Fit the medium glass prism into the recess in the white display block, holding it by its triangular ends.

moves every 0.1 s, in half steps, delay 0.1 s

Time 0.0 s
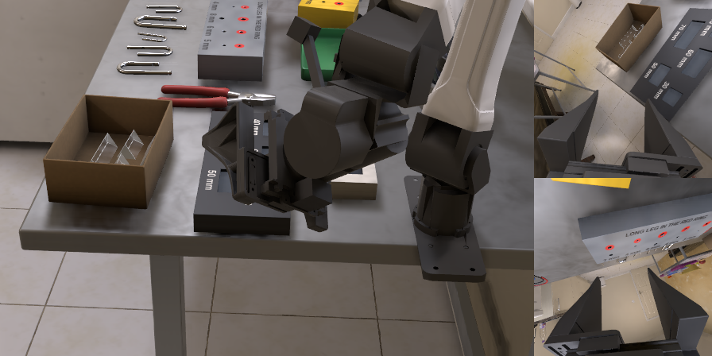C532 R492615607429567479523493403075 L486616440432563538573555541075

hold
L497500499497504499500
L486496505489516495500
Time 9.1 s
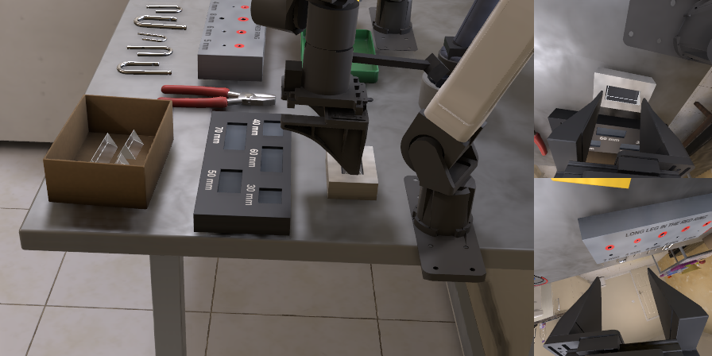C532 R492615607429567479523493403075 L524635470500600497497497400062

L494494502
L494484502501500504500
L493470500501500504507
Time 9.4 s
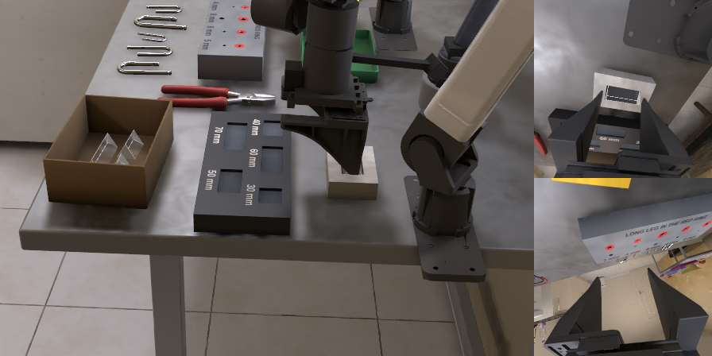C532 R492615607429567479523493403075 L524635470501600497497497400062

L491452501
L490438500501500504500
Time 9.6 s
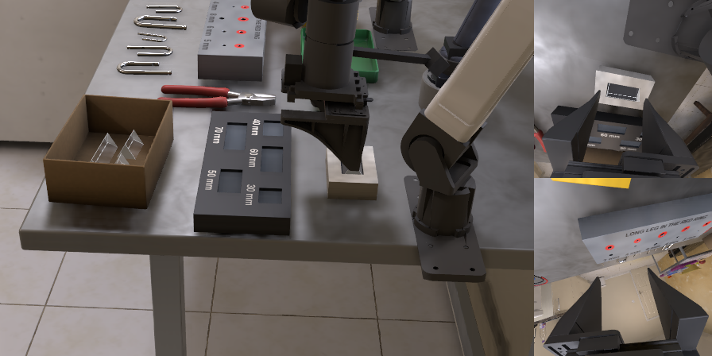C532 R492615607429567479523493403075 L524632470500600497497497400069

L492426498
L495430496
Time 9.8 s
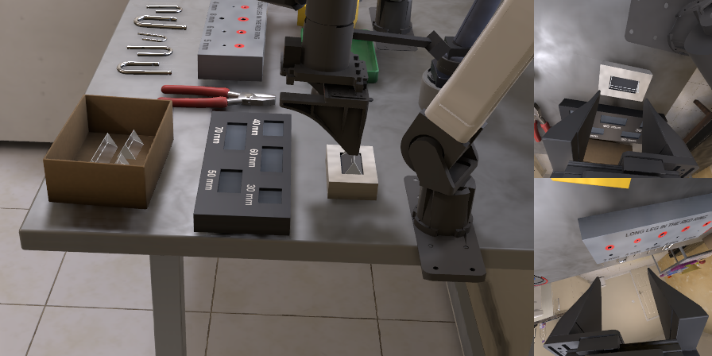C532 R492615607429567479523493403075 L523626471499600498497498400069

L495446496497500499500
L497468495
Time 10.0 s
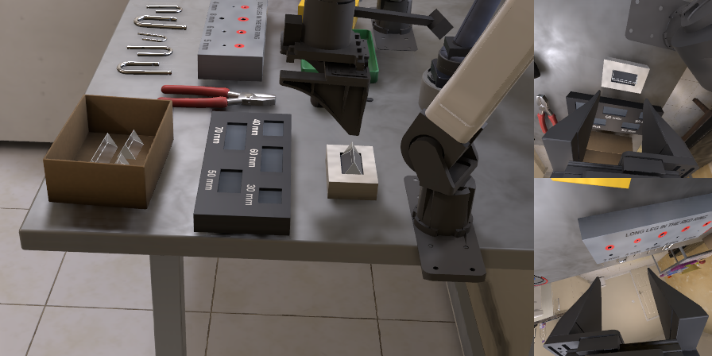C532 R492615607429567479523493403075 L523620471499600498497498400069

L497484495
hold
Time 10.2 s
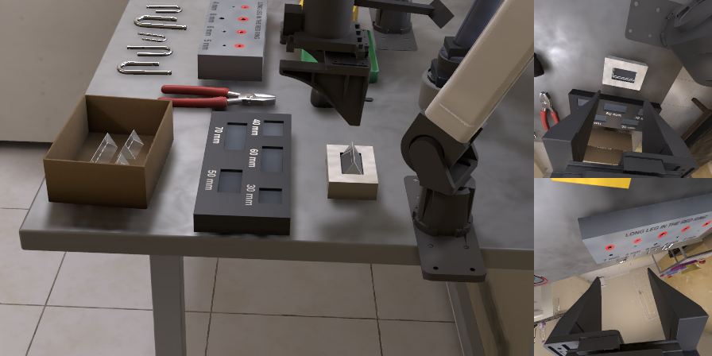C532 R492615607429567479523493403075 L523618470500600497498497400069

hold
hold
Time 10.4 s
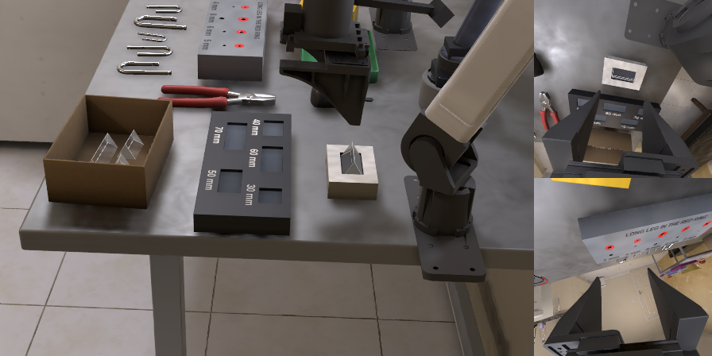C532 R492615607429567479523493403075 L523618470500600497498497400069

hold
hold
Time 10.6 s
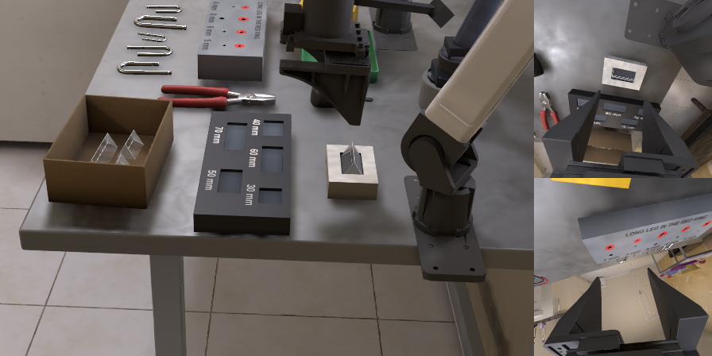C532 R492615607429567479523493403075 L523618470500600497498497400069

hold
hold
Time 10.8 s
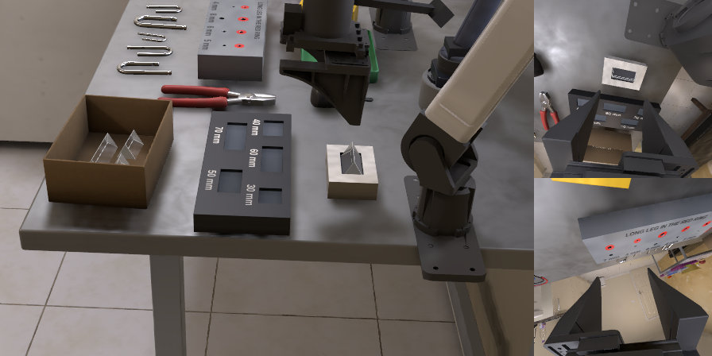C532 R492615607429567479523493403075 L523618470500600497498497400069

hold
hold
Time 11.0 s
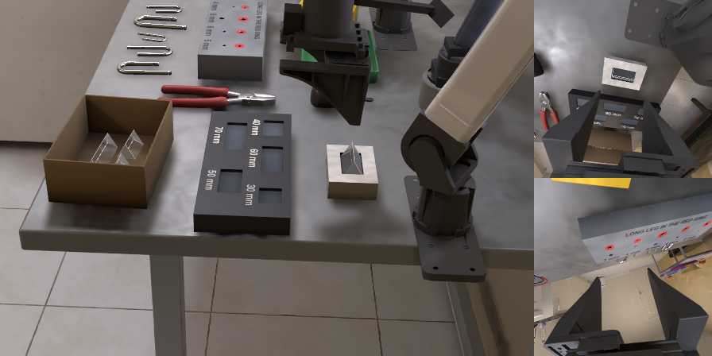C532 R492615607429567479523493403075 L523618470500600497498497400069

done
